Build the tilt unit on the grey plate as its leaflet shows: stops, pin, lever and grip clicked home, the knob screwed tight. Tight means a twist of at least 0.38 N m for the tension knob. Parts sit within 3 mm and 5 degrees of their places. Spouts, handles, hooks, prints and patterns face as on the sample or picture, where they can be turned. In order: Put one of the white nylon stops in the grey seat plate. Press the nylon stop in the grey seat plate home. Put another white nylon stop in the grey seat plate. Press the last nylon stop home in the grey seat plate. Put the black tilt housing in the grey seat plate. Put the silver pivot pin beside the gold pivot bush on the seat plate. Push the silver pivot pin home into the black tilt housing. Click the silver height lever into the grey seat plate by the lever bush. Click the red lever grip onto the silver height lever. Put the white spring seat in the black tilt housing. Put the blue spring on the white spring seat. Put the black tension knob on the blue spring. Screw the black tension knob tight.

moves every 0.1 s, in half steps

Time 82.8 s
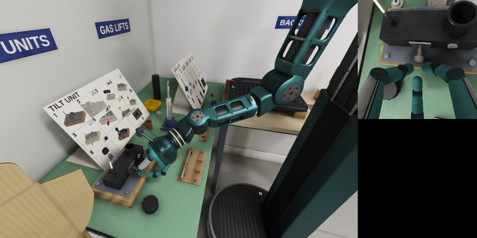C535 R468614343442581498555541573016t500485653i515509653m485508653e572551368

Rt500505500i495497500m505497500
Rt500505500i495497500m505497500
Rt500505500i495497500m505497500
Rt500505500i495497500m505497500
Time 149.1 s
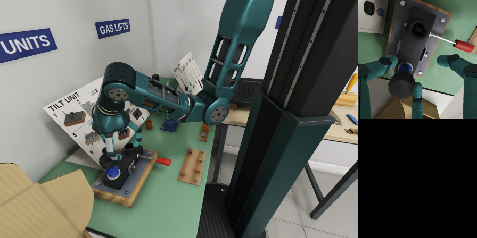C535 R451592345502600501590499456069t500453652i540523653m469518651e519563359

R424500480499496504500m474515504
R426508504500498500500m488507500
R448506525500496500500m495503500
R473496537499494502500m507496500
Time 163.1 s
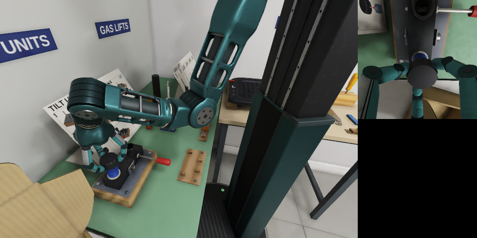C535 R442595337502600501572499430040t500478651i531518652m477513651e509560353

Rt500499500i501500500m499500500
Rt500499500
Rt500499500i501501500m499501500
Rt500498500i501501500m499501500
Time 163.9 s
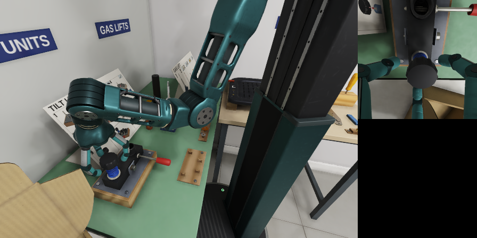C535 R442595337502600501570499429074t500456652i543525652m464521652e509560353

Ri501500500
Ri497498500
R502500501i496498500
R507498498i496498500
R511494498
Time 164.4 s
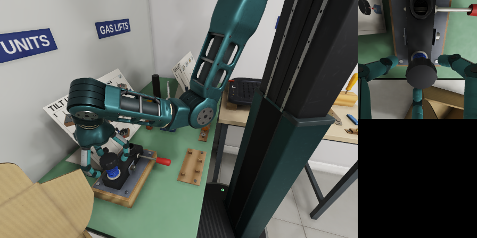C535 R443595337502600501570499429075t500455653i541523652m461522653e509560353

R509488499
R504478501499500502500
R502466501497500507500
R506458502498500512500
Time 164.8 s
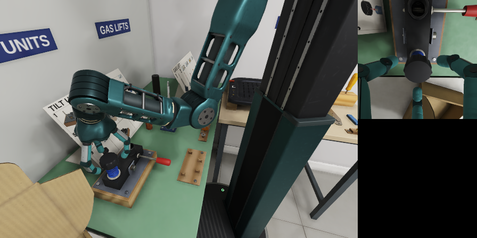C535 R444590337499600500570501429074t500455653i539523652m461522653e510560353

R514454503495500519500
R523452507493500525500
R533454510491500529500
R538462512491500529500
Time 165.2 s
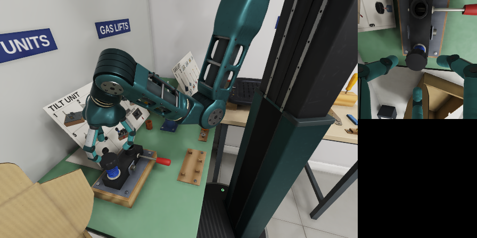C535 R448580338481598495569510429074t500455653i539523652m461522653e517563356

R536474512493500523500
R527484508494500517500
R511492504
R502498501
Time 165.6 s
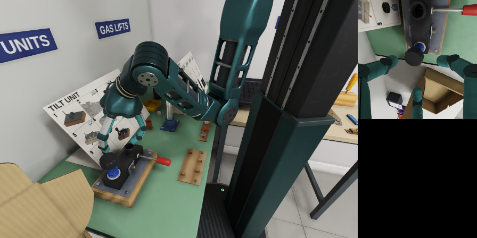C535 R453575340468594490568515428074t500455653i539523652m461522653e527565361

hold
hold
hold
hold
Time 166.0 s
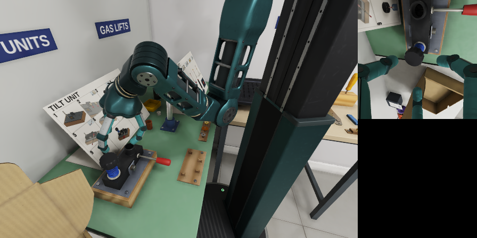C535 R453575340469595491568515428074t500455653i539523652m461522653e526565361

hold
hold
hold
hold
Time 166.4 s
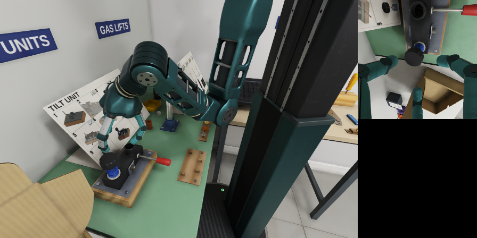C535 R453576340469595491568515428074t500455653i539523652m461522653e526565361

hold
hold
hold
hold
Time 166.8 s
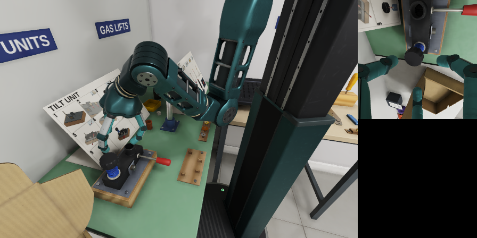C535 R453576340469595491568515428074t500455653i539523652m461522653e526565361

done
